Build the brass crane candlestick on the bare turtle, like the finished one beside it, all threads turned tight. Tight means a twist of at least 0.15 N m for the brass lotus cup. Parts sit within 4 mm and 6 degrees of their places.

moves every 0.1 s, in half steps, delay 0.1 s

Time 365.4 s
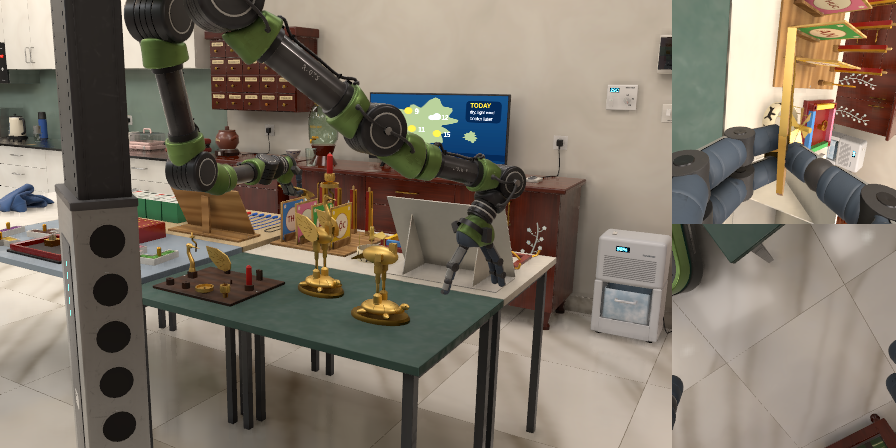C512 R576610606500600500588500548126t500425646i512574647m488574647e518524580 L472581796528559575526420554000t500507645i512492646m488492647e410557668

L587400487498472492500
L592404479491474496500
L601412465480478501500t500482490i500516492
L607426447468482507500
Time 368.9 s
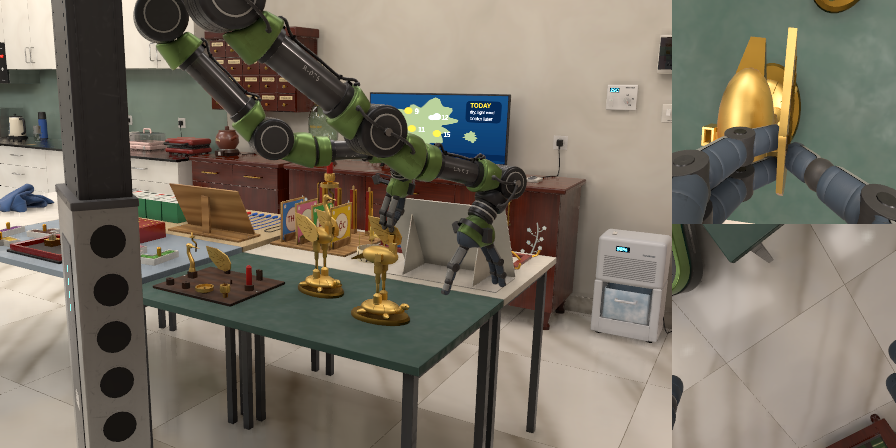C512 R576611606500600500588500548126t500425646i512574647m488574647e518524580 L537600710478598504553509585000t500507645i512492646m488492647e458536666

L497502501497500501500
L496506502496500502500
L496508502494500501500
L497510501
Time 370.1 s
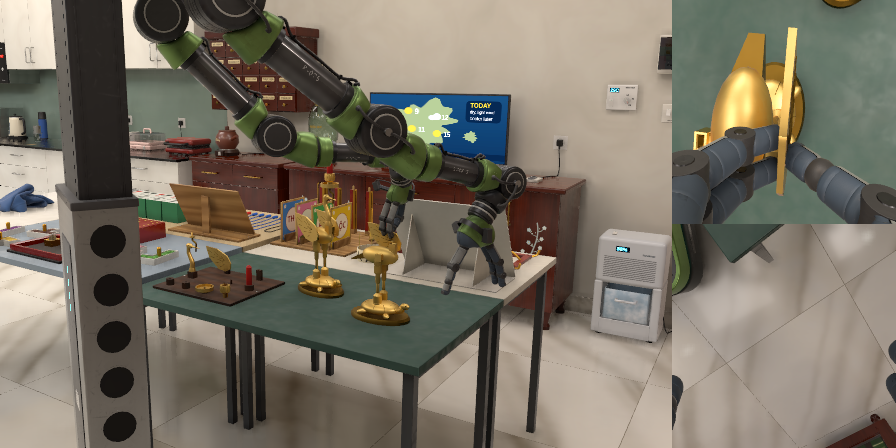C512 R576611606500600500588500548126t500425646i512574647m488574647e518524580 L537606710477597501552512584000t500507645i512492646m488492646e459534667

L497512501
L497512498
L497510498
hold
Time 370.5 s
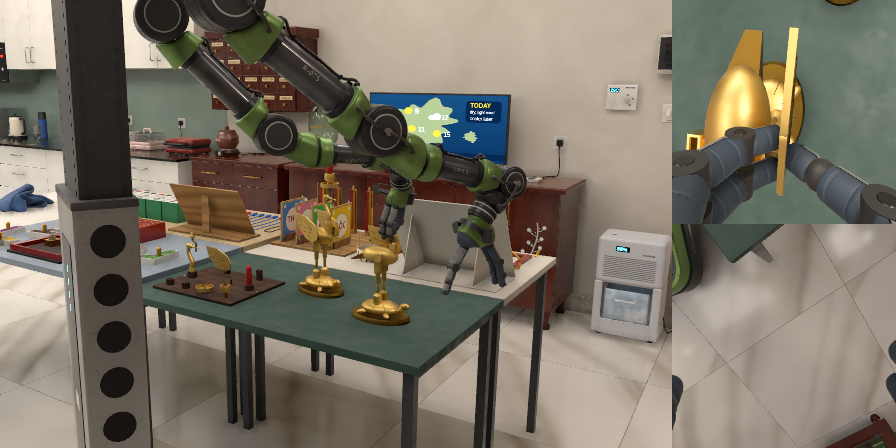C512 R576611606500600500588500548126t500425646i512574647m488574647e518524580 L537608710477597501553512584000t500507645i512492646m488492646e460534667

hold
L497498501
hold
hold
hold
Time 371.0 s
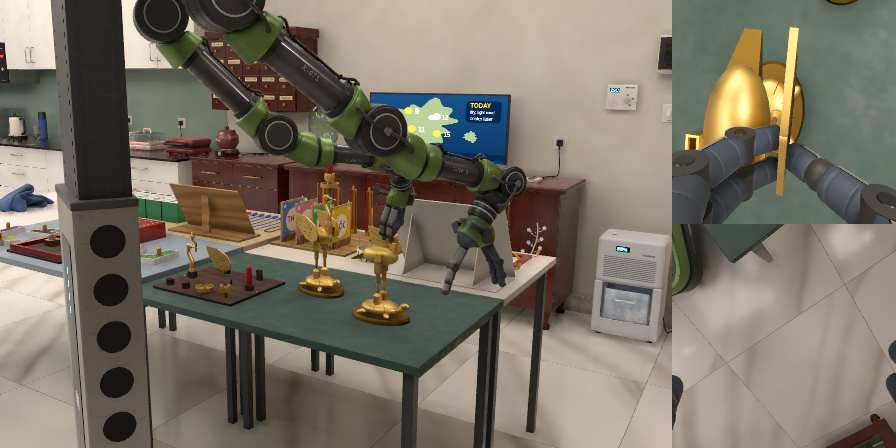C512 R576611606500600500588500548126t500425646i512574647m488574647e518524580 L537608710477597501553512584000t500507645i512492646m488492646e460533667

L497498498
hold
Lt500485493i500514493m500515493
Lt500494497i500506497m500506497
L497496501t500501500i500499500m500499500
Lt500502500i500498500m500498500
L497494501t500503500i500497500m500497500
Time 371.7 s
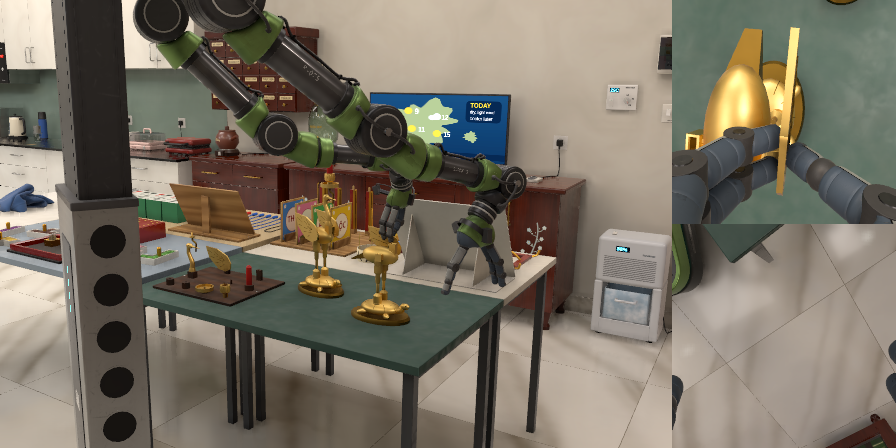C512 R576611606500600500588500548126t500425646i512574647m488574647e518524580 L537608710477597501553512584002t500510645i512490646m488490647e460533667

L497482498t500503500i500496500m500497500
L496462499t500510500i500490500m500490500
L485440504505500496500t500514500i500487500m500486500
L472426512512500494500t500512500
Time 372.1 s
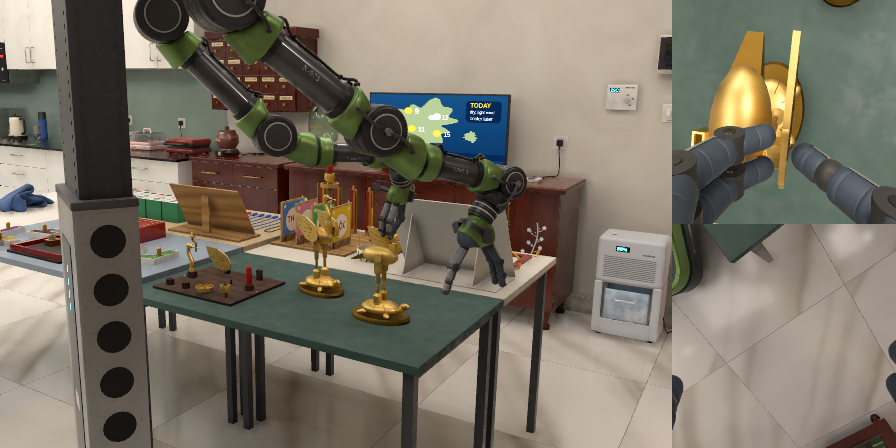C512 R576611606500600500588500548126t500425646i512574647m488574647e518524580 L537603710478597501553511584020t500519645i512482646m488482647e458535667

L446434521522498489500
L422452532532498485500
L400478536539498483500i500498500
L391496539541498482500
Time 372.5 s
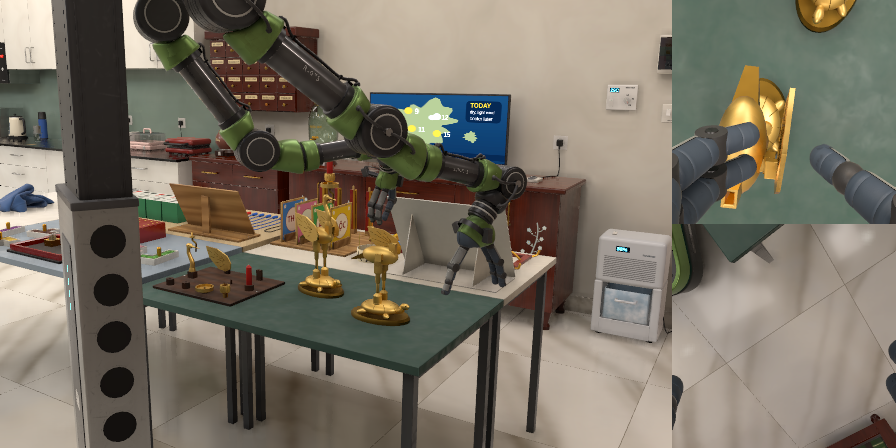C512 R576611606500600500588500548126t500425646i512574647m488574647e518524580 L527594715486598516552494585033t500525645i512476646m488475647e444546662

L384514539544498482500
L379526538544498482500
L373536537546500483500
L369542536543502483500
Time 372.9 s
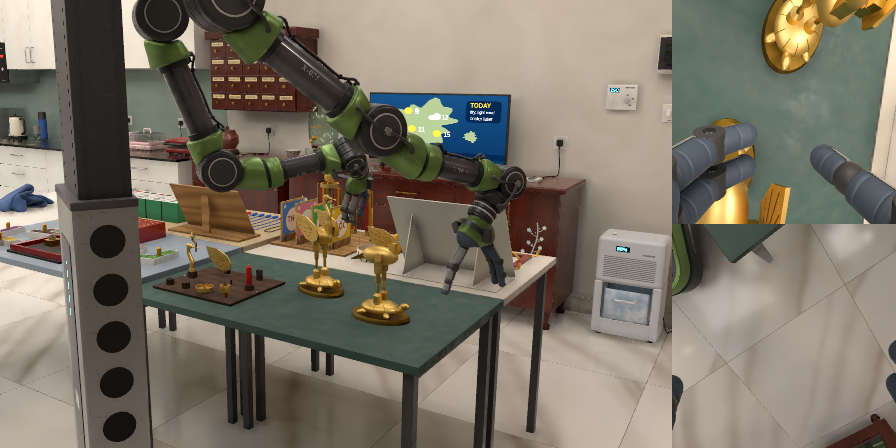C512 R576611606500600500588500548126t500425646i512574647m488574647e518524580 L508598723496592539549468581034t500526645i512475646m488475647e421557655

L367544538542506485500
L366544539538508487500
L370542544535510488500
L371542550531510490500
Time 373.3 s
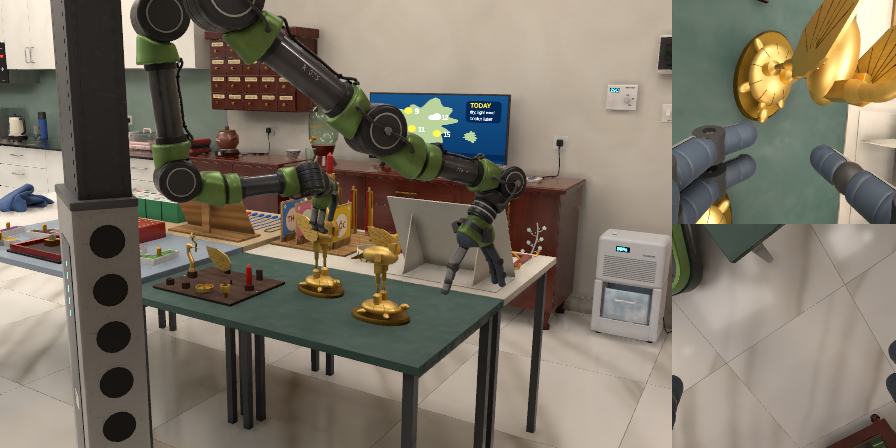C512 R576610606500600500588500548126t500425646i512574647m488574647e518524580 L487605731505581558548447570034t500526645i512475646m488475647e398560646

L376538560525512493500
L380538568521512495500
L385532576514512497500
L387530580509512501500
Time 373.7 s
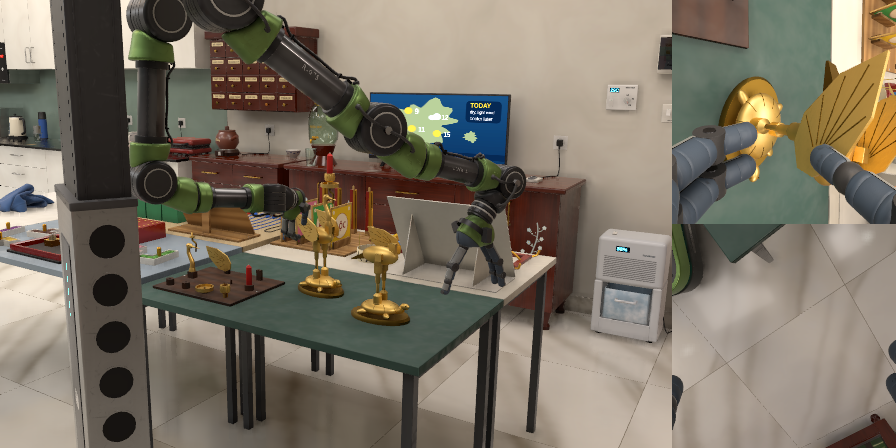C512 R576610606500600500588500548126t500425646i512574647m488574647e518524580 L465611744514572568550436558034t500526645i512475646m488475647e389559638

L387526583501510506500
L390520587494508508500
L397514582490506510500
L405510578487504513500
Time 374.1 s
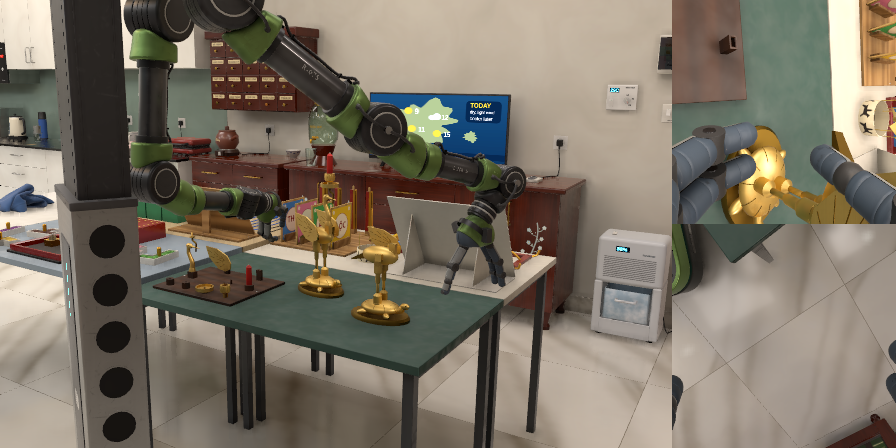C512 R576610606500600500588500548126t500425646i512574647m488574647e518524580 L450614757514574566555439557034t500526645i512475646m488475647e393559637

L411510573483502515500
L405508578478498519500
L399508583473496522500
L394504587469492525500
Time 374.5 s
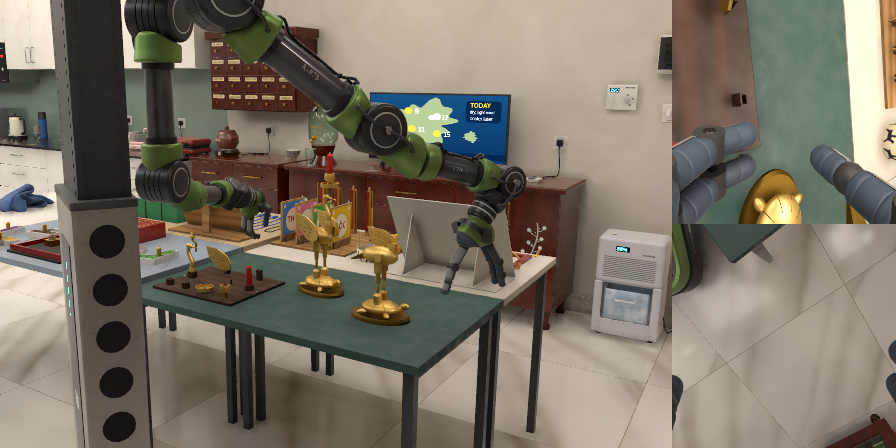C512 R576611606500600500588500548126t500425646i512574647m488574647e518524580 L435616770507582557561451563034t500526645i512475646m488475647e398560646

L396502588466488528500
L402502583465484529500
L411502577467482531500
L420504571468480529500
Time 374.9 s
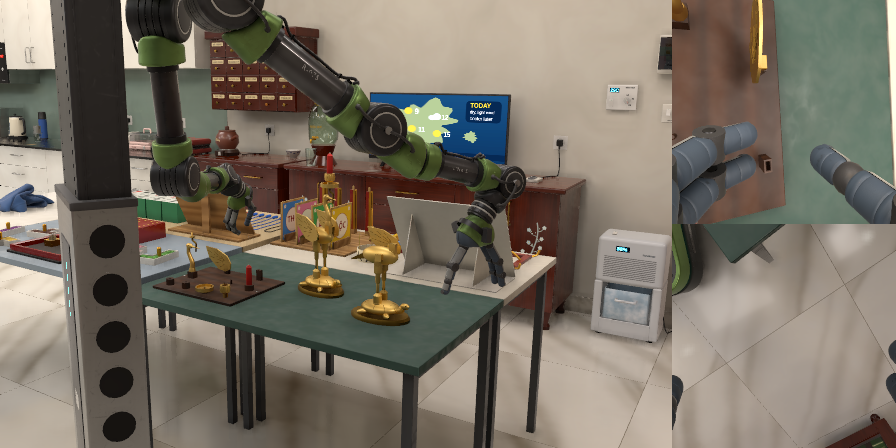C512 R576610606500600500588500548126t500425646i512574647m488574647e518524580 L417617786487592538561477576034t500526645i512475646m488475647e401558664

L426508568468480529500
L433518563470478530500
L440528556472480527500
L456536540480484522500
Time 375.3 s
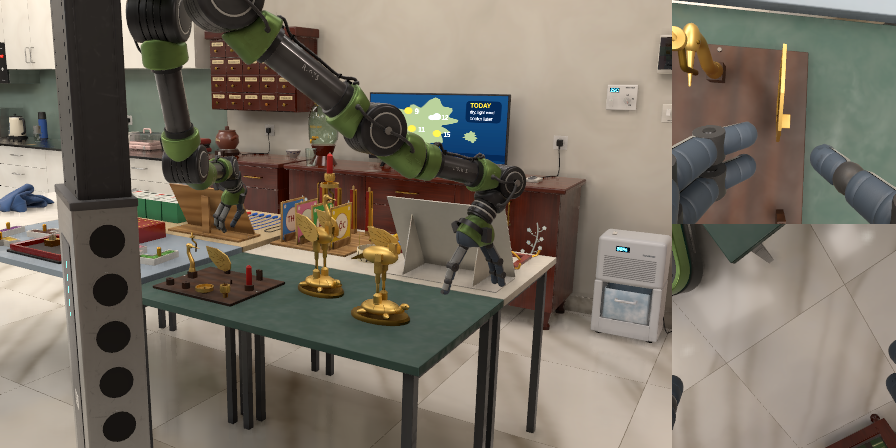C512 R576610606500600500588500548126t500425646i512574647m488574647e518524580 L407621795470593521554498584034t500526645i512475646m488475647e403552684

L470538526487490515500
L483526510
hold
L498500496500500500500
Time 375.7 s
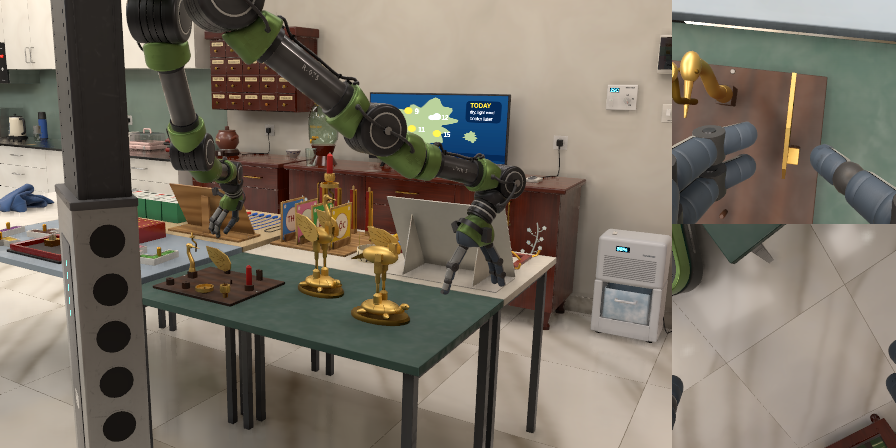C512 R576611607500600500588500548126t500425646i512574647m488574647e518524580 L403626798463592514550507586034t500526645i512475646m488475647e404547693

hold
hold
hold
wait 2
L501498498
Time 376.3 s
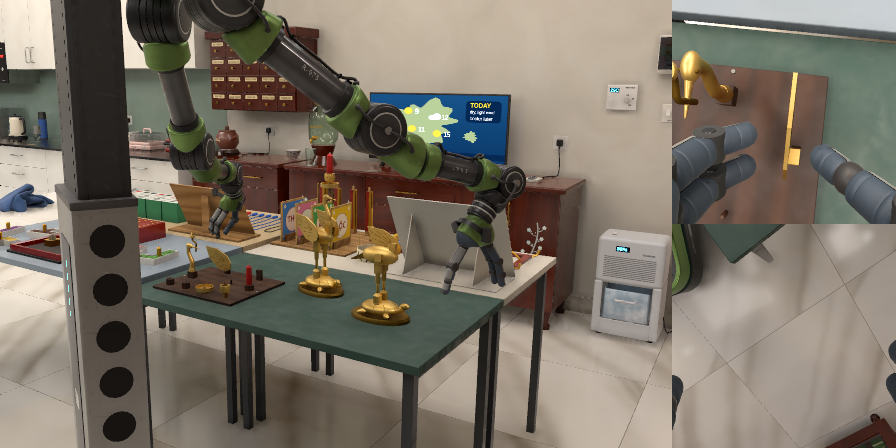C512 R576610606500600500588500548126t500425646i512574647m488574647e518524580 L403626798464592514551507586034t500526645i512475646m488475647e404547693

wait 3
R498500496 L499500497
R498510496e505506503 L499510497e501510503
R498526496e503522502 L499526497e501526503
R498540496e503540502 L499540497e502544501
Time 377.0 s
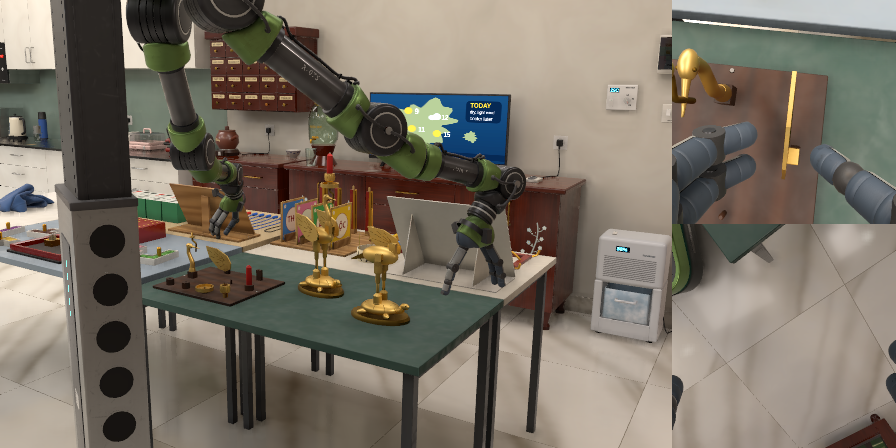C512 R576612606500600500588500548126t500425646i512574647m488574647e518525580 L403628798464592514551507586034t500526645i512475646m488475647e404549693

R497546498e503546502 L499544497e502548501
R498536499e503536502 L499536497e502540501
R497520498
R498506496
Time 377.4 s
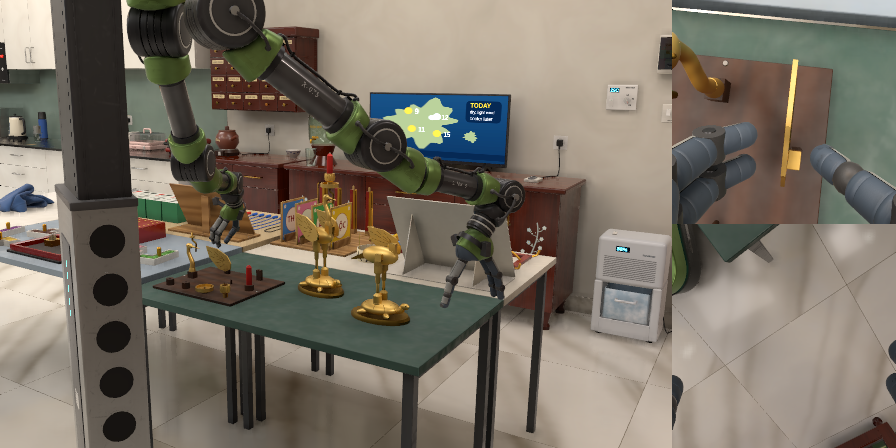C512 R576619607500600500588500548126t500425646i512574647m488574647e518533580 L403634798463592514551507586034t500526645i512475646m488475647e404556693

hold
hold
hold
hold
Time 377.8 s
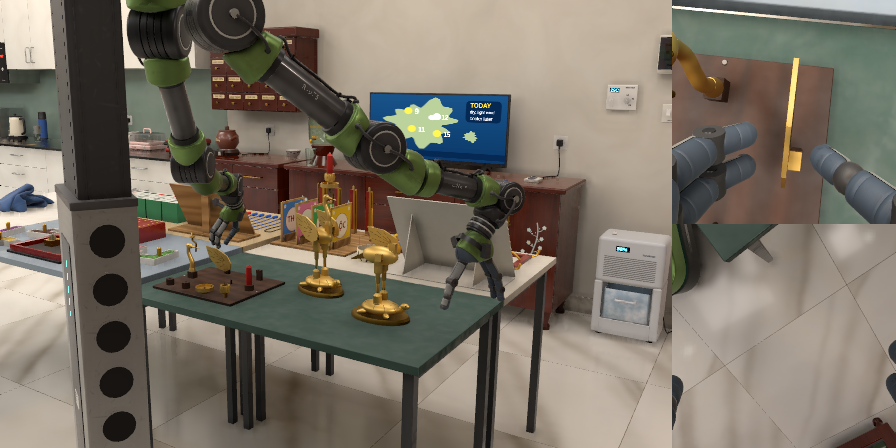C512 R576619606500600500588500548126t500425646i512574647m488574647e518533580 L403635798464592514551507586034t500526645i512475646m488475647e404556693

L501512498t500499500i500501500m500502500
L500526500t500496500i500504500m500505500
L501540498m500505500
L500544500t500496500i500504500m500505500
L499542497t500496500i500504500m500505500
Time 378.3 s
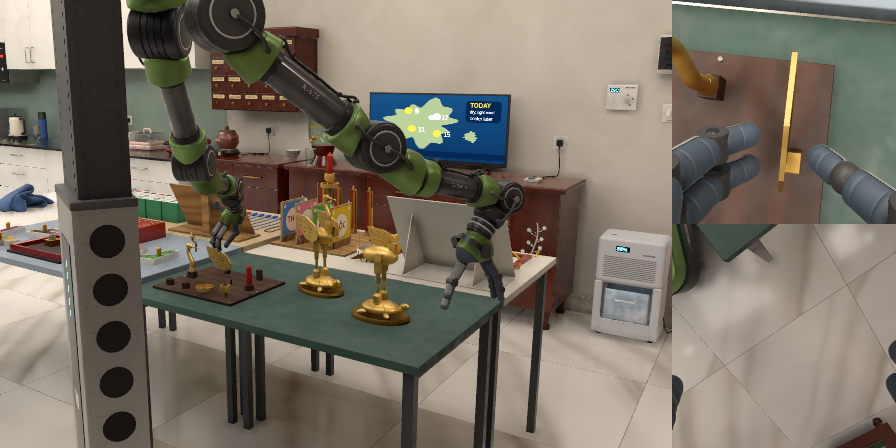C512 R576619606500600500588500548126t500425646i512574647m488574647e518533580 L403639799463592514550507586027t500522645i512478646m488479647e404554696

L498534499t500496500i500504500m500505500
L499522497t500496501i500504501m500505500
L499508497t500496501i500504501m500505500
Lt500496500i500505500m500505500
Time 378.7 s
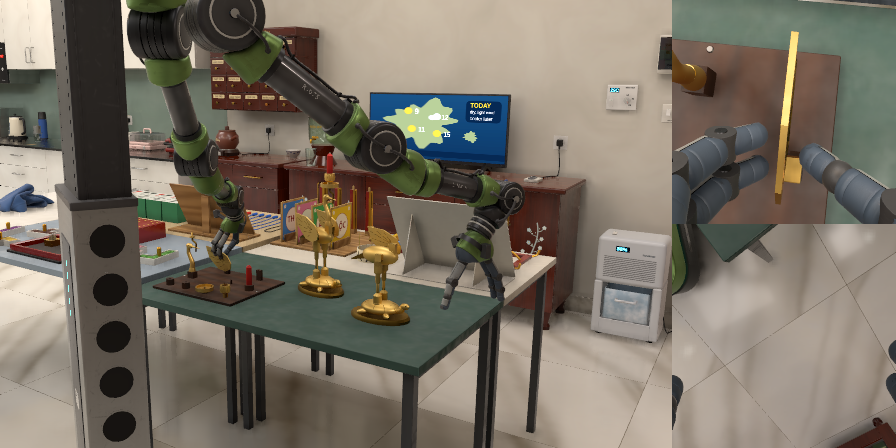C512 R576619607500600500588500548126t500425646i512574647m488574647e518533580 L403645799463592514551507586017t500518646i512482647m488485647e405552700

Lt500494500i500506500m500505500
Lt500494500i500506500m500505500
Lt500495500i500506500m500505500
Lt500494500i500506500m500506500
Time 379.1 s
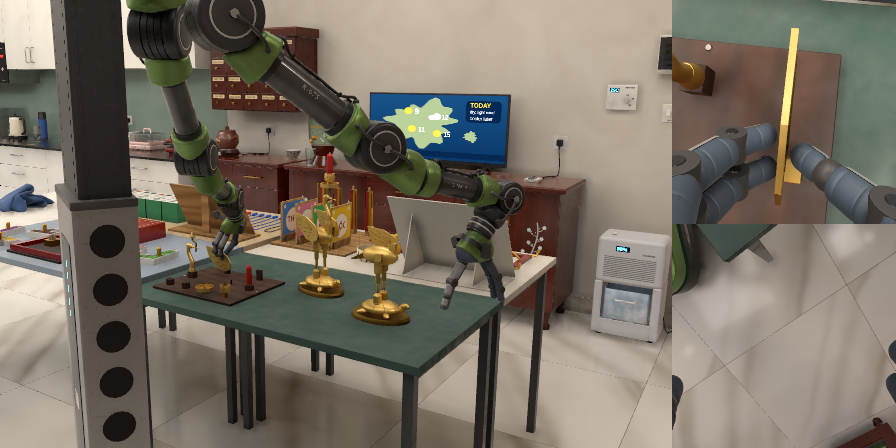C512 R576619606500600500588500548126t500425646i512574647m488574647e518533580 L403645799464592514551507586004t500511646i512489647m488491647e405552700

Lt500495500i500506500m500501500
Lt500496498i500503498m500504498
Lt500488493i500509495m500511494
Lt500481489i500515492m500517492
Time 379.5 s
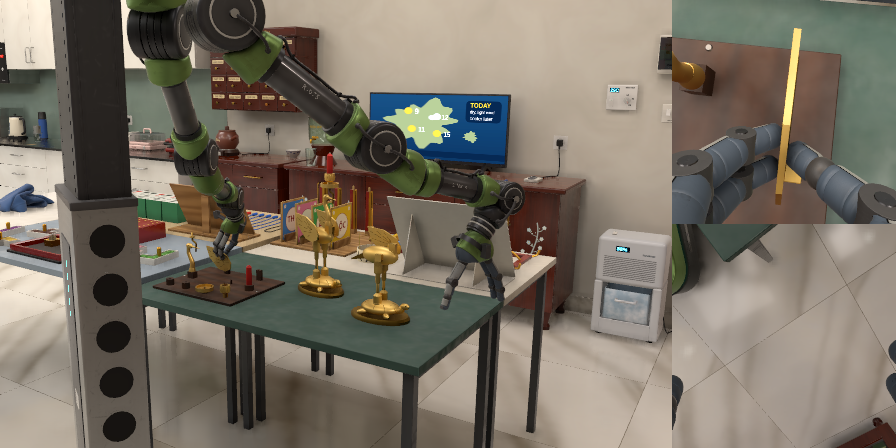C512 R576619606500600500588500548126t500425646i512574647m488574647e518533580 L403645799464592514551507586000t500509646i512491647m488491647e405552700

Lt500480488i500516492m500517491
Lt500481489m500517492
hold
L499494497
hold
